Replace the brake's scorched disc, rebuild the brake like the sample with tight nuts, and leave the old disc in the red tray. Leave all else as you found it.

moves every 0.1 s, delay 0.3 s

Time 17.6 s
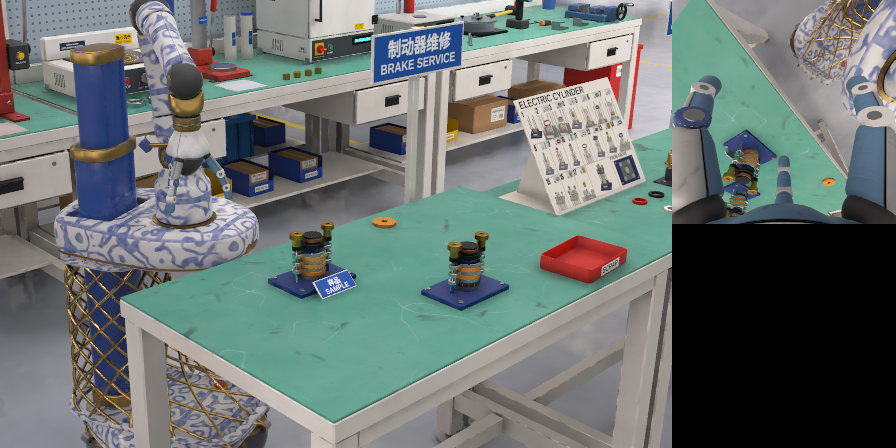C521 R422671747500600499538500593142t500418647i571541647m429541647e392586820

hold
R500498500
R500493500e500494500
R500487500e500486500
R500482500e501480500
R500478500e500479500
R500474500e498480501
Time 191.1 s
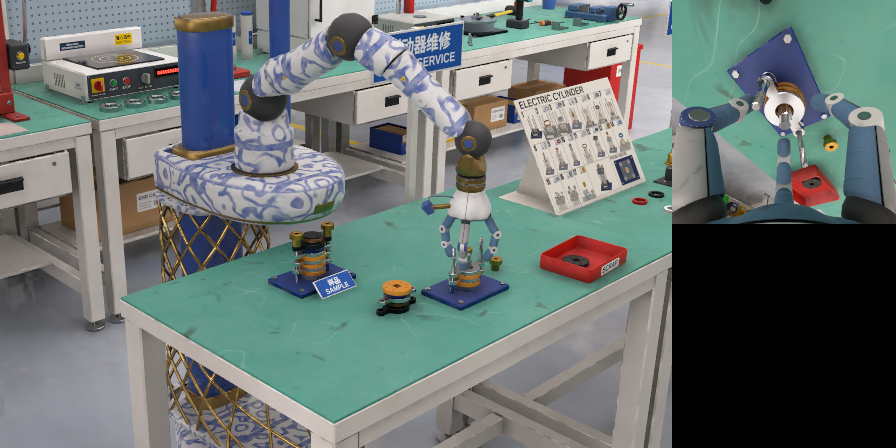C521 R569690714501600500530500596069t500458646i537521646m463521647e506583744

R495475497
R484484492
R471493485500501500500
R460500478
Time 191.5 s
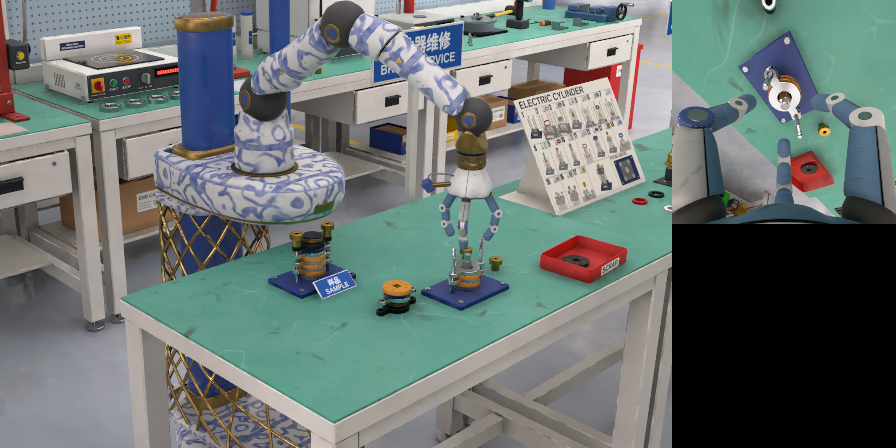C521 R568678714501600500529500596071t500456646i537522646m462522646e503577746

R452505474500501501500
R450511474500502501500
R453517475
R461526480500501500500
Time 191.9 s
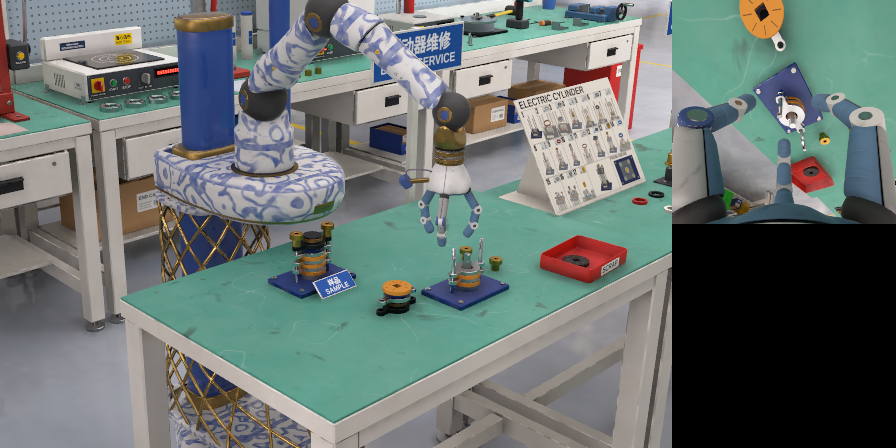C521 R551678705501600500531500595071t500456646i537522646m462522646e493572744

R472532486
R482527491
R490517495e503507495
R496508498
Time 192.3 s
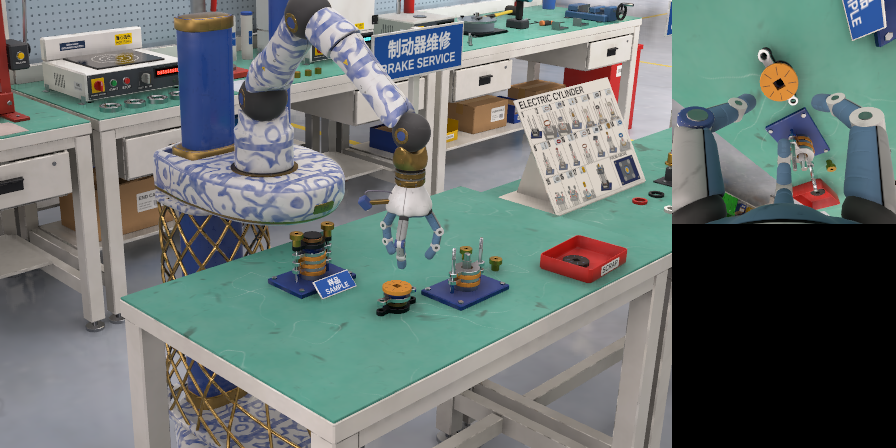C521 R534689696501600500532500595071t500456646i537522646m462522646e485575738

hold
hold
hold
R501503499
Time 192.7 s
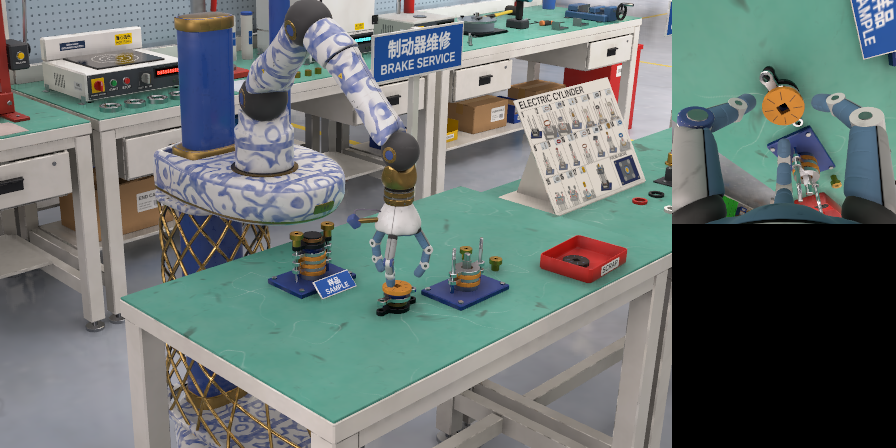C521 R532693695501600500532500595071t500456646i537522646m462522646e486576736

R501507498500498500500
R500511499
R500513500t500502500i498499500m502499500
R500512500t500504500i496498500m504497500
R500508500
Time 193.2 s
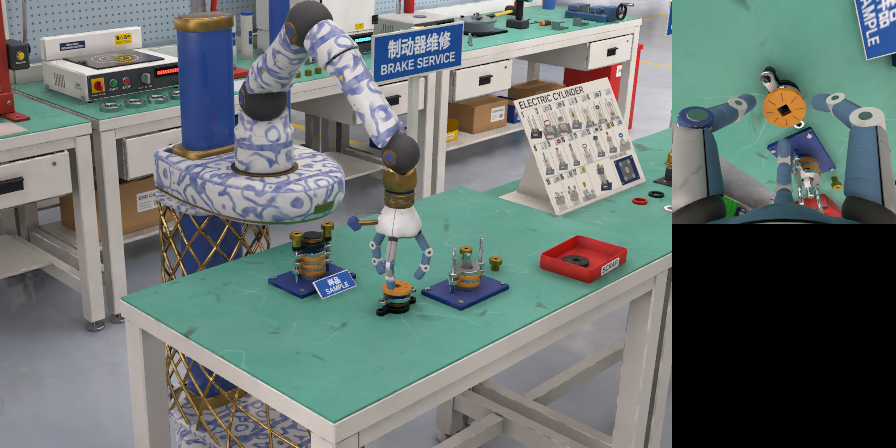C521 R532696694501600500531500595071t500456646i537522646m462522646e487578735

Rt500504500i496498500m504497500
Rt500504500i496498500m504498500
Ri496498500m504498500
Rt500504500i496498500m504498500
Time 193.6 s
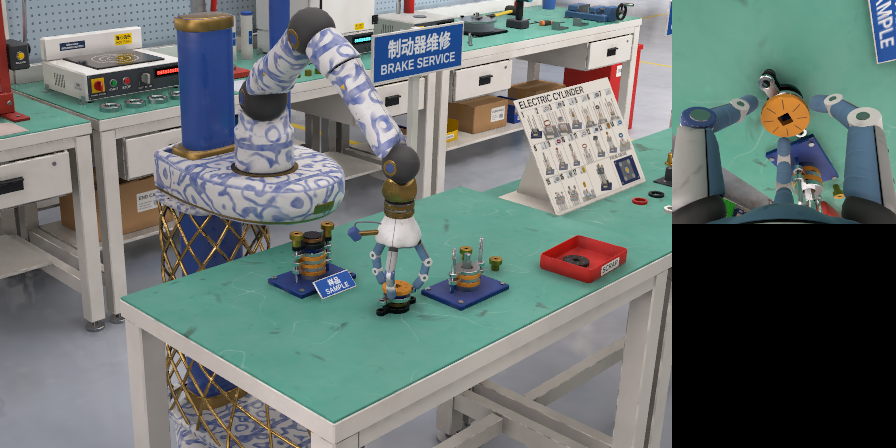C521 R532700694501600500531500595064t500460646i534520646m465520647e488581734

Rt500504501i501500500m500501500
Rm500501500
Rt500501500i497498499m504498499
Rt500505498i489493497m511493497
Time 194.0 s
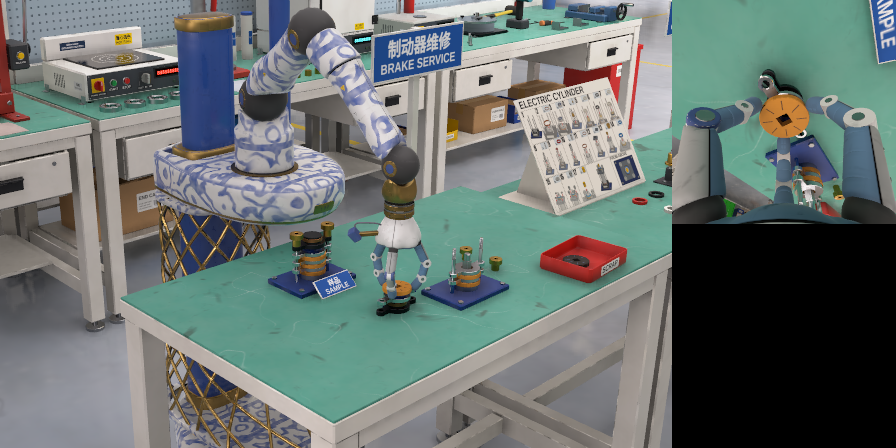C521 R532700694501600500531500595056t500465646i532518646m468518647e488580734

R500499500t500510496i483490495m517489494
R500495500t500512496i483491495m518490494
R500488500t500512496
R503478502
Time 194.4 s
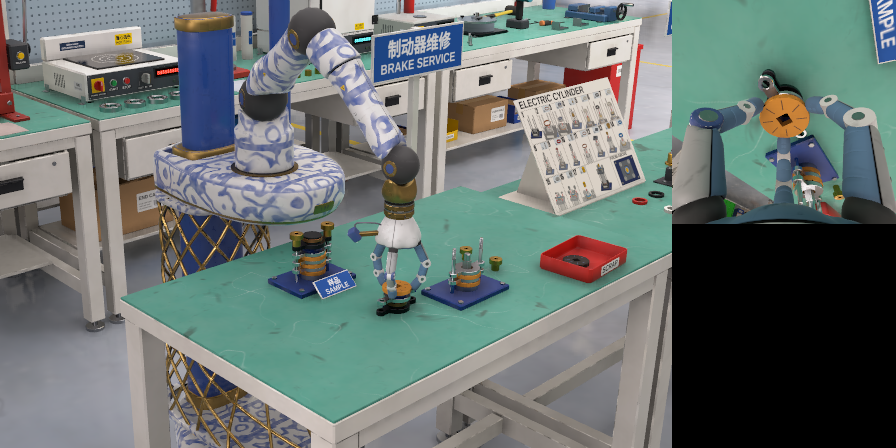C521 R532700694501600500531500595054t500466646i531517646m469517646e488580734

R508470504
R517463510i483492495
R527462515
R537472519
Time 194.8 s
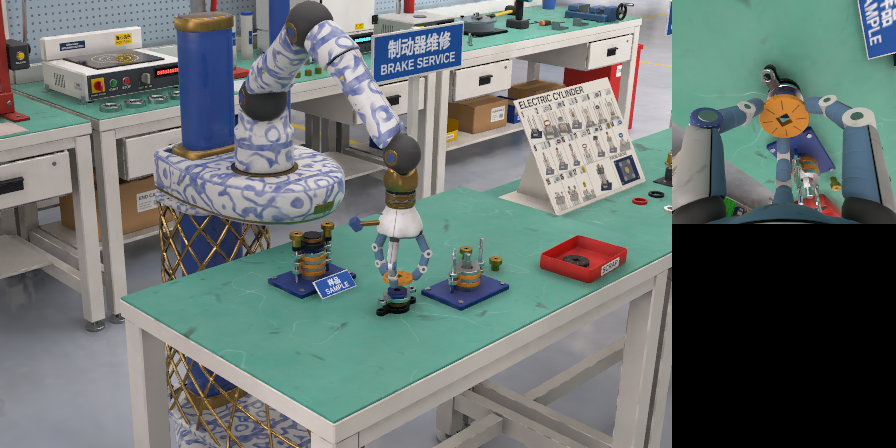C521 R534691695501600499531500595053t500466646i531517646m470517646e486576737

R543484522
R546494525501499500500
R547499525
R541500521
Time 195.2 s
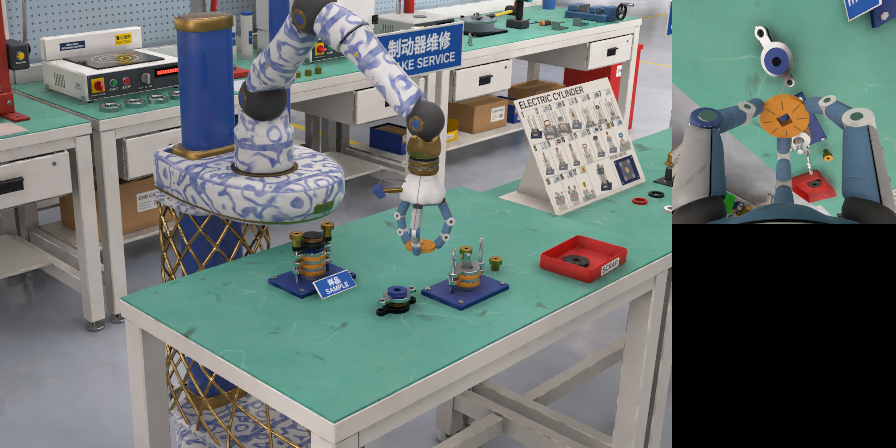C521 R549679703501600500531500595053t500466646i530517646m470517646e492572743

R533501518
R521503512
R510506506
R503505502
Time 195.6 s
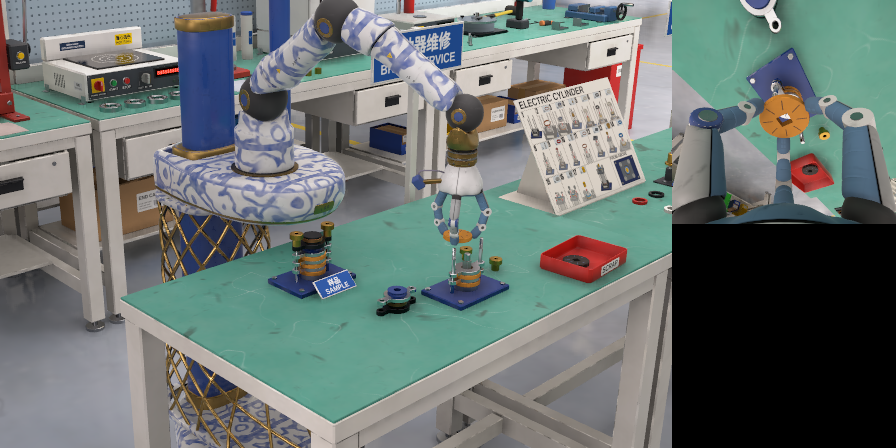C521 R567679713500600500530499595053t500466646i530517646m470517646e503577746

hold
hold
hold
R500502500500499500500
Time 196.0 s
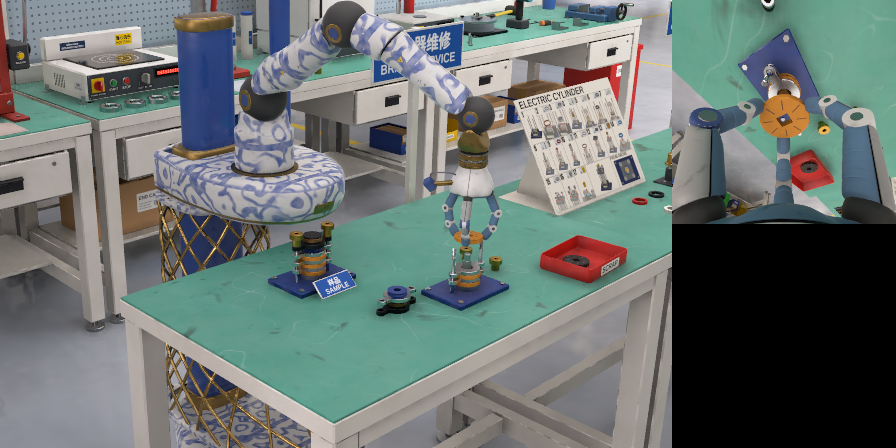C521 R570680715501600500530499595053t500466646i530517646m470517646e505579746

R500505500
R500509500
R500512500i483493494
R500513500
R500513500
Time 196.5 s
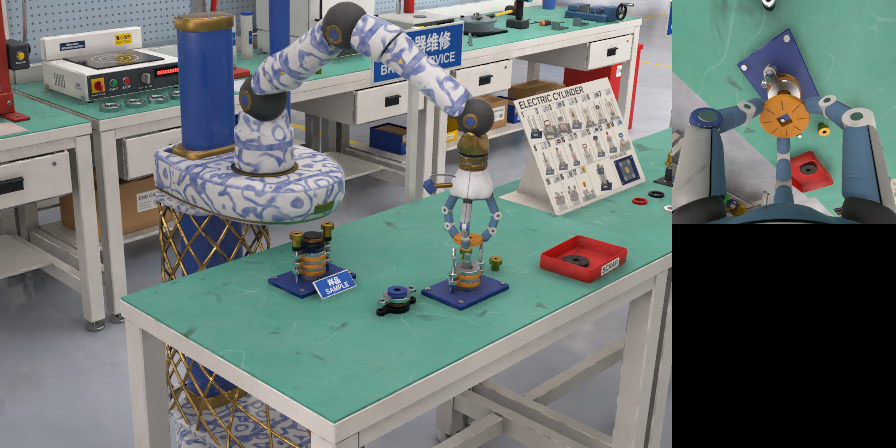C521 R570683715501600500529499596053t500466646i530517646m470517646e505580746

R500510500
R500506500
R500503500
hold
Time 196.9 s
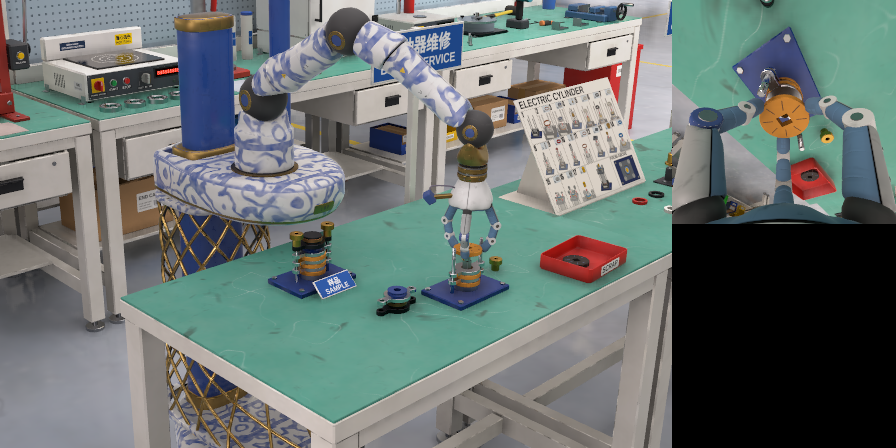C521 R570688714501600501529499596053t500467646i530518646m469517646e507582745

hold
hold
R500503500
R500508500
R500511500
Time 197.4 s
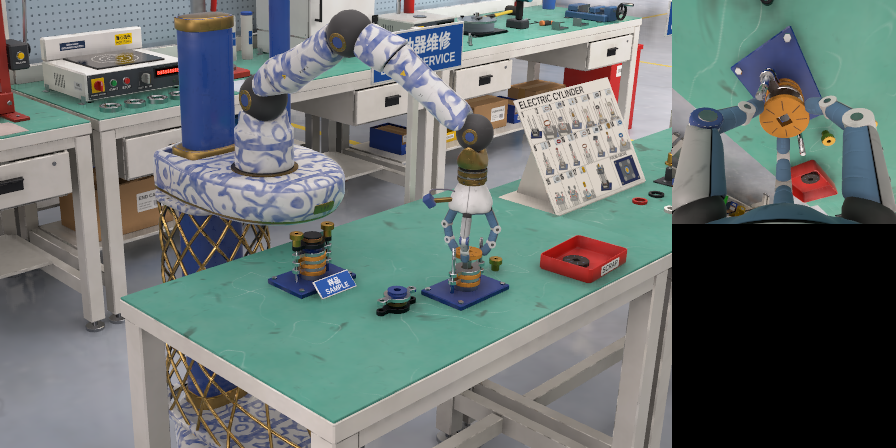C521 R570689715501600500529499596053t500467646i530518646m469517646e507583745

R500512500
R500511500
R500508500
R500504500
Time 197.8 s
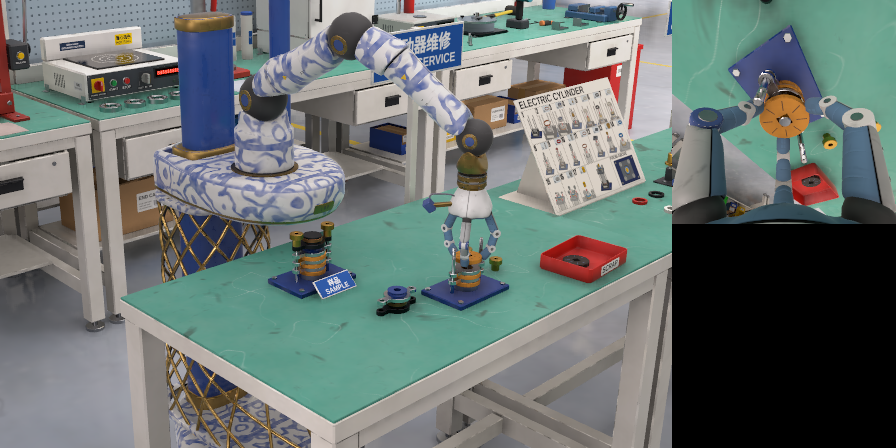C521 R570693715501600501529499596053t500467646i530518646m469517646e508585744

hold
hold
Rt500508498i487494496m513493496
Rt500503499i496498499m505498499
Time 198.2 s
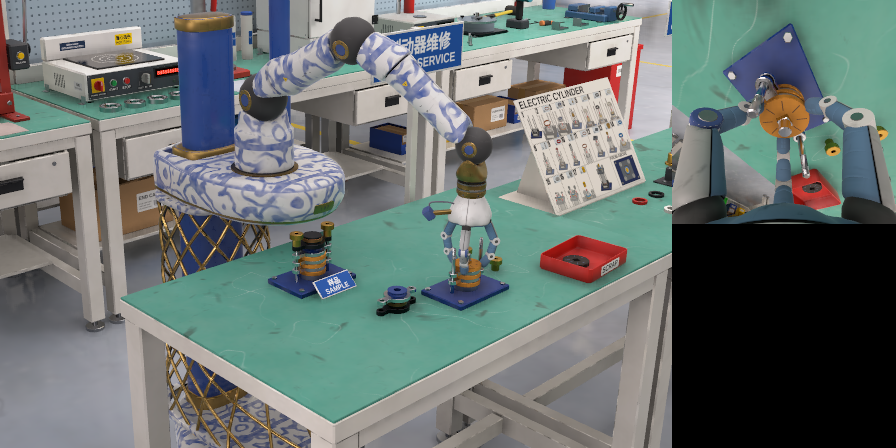C521 R570696715501600500529499596054t500466646i531518646m469517646e509586743

Rt500499500i501500500m499500500
Rt500499500i501501500m499501500
Rt500498500i501501500m499501500
Rt500498500i502501500m498501500
Rt500494500i505503500m495503500
Rt500493500i506503500m494504500
Rt500494500
Rt500496501
R500498500
R500493500
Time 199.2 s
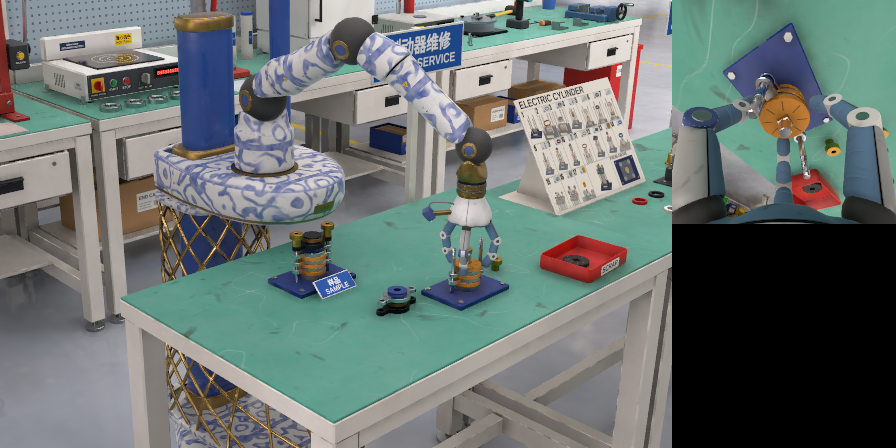C521 R570696715501600500529499596068t500458646i537521646m463521647e509587743

R500487500
R499480500
R499476500
R500474500
